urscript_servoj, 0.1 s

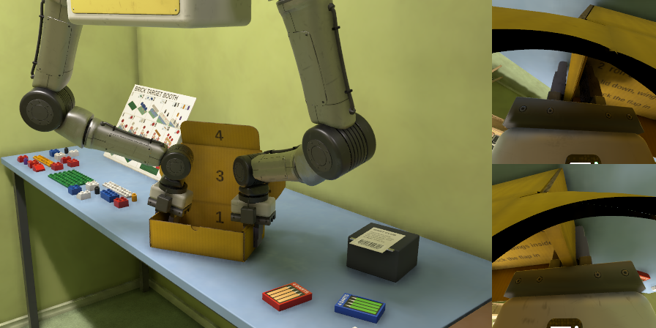R joints 10 17 -70 85 16 -74 49, 249 -47 24, 0 -1 -100, 28 -96 1, 9. L joints -6 27 -55 96 6 -83 72, 184 175 29, -6 22 -97, 27 -94 -23, 24. Torso joints 722. Base. Camera -772 -730 556, 79 55 -27, 57 -82 1
servoj([0.1757, 0.2994, -1.2218, 1.4883, 0.2730, -1.2867, 0.8614]) # right
rq_move(230) # right
servoj([-0.1052, 0.4648, -0.9642, 1.6793, 0.1053, -1.4540, 1.2640]) # left
rq_move(191) # left
set_torso([0.722])
set_base([0.000, 0.000, 0.0000])

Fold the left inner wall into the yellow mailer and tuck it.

servoj([0.1761, 0.2937, -1.2254, 1.4759, 0.2603, -1.2919, 0.8674]) # right
rq_move(237) # right
servoj([-0.1008, 0.4590, -0.9710, 1.6726, 0.0946, -1.4820, 1.2642]) # left
rq_move(209) # left
